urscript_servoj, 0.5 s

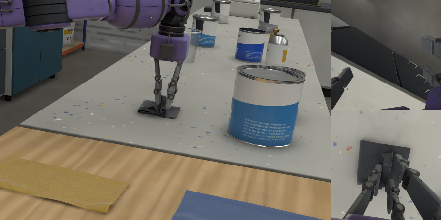R joints 132 73 -94 55 106 -92 141, 737 -389 40, 0 0 -100, 75 -66 0, 18. L joints 155 62 -79 104 -56 101 -101, 488 23 212, 0 0 -100, 0 100 0, 128. Torso joints 280. Camera -6 -1457 412, 55 78 -30, 83 -54 11
servoj([2.3015, 1.2808, -1.6352, 0.9610, 1.8519, -1.6032, 2.4597]) # right
rq_move(220) # right
servoj([2.7038, 1.0899, -1.3733, 1.8124, -0.9737, 1.7645, -1.7668]) # left
rq_move(0) # left
set_torso([0.280])

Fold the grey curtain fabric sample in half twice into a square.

servoj([2.3351, 1.2275, -1.6195, 0.8187, 1.8349, -1.6722, 2.3846]) # right
servoj([2.7036, 1.0887, -1.3734, 1.8112, -0.9736, 1.7646, -1.7669]) # left
